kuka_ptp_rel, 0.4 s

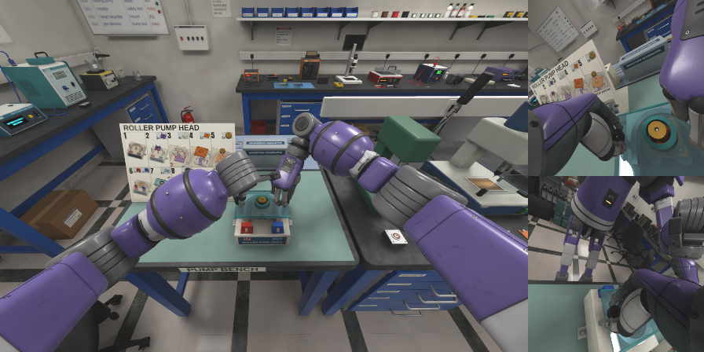R joints 86 16 -63 53 98 -104 -103, 498 -68 127, -1 0 -100, -78 63 1, 18, tips 16 28 124, 24 62 126, 6 62 125, -10 40 64. L joints 65 23 -57 110 16 -108 77, 497 77 129, 1 0 -100, -92 -40 -1, 18, tips 16 -30 124, 24 -62 125, 7 -64 125, -10 -40 63. Torso joints 494. Base. Head 0 41. Camera 135 0 545, 75 0 -66, 0 -100 0

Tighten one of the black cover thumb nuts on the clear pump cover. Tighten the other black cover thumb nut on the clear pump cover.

R: PTP_REL {A1 -8.34, A2 14.50, A3 4.23, A4 25.58, A5 -4.19, A6 24.24, A7 43.43}
R: GRIP(2.8)
R: SET_thumb({thumb_x 0.2, thumb_y 3.2, thumb_z -1.0})
R: SET_index({index_x -0.4, index_y -1.2, index_z -0.6})
R: SET_middle({middle_x 0.3, middle_y -2.4, middle_z -1.2})
R: SET_ring({ring_x 0.0, ring_y 0.1, ring_z -2.9})
L: PTP_REL {A1 0.52, A2 12.96, A3 1.35, A4 2.55, A5 20.90, A6 28.39, A7 -35.95}
L: GRIP(3.3)
L: SET_thumb({thumb_x -0.5, thumb_y 2.5, thumb_z 1.0})
L: SET_ring({ring_x 0.0, ring_y -0.9, ring_z -4.4})
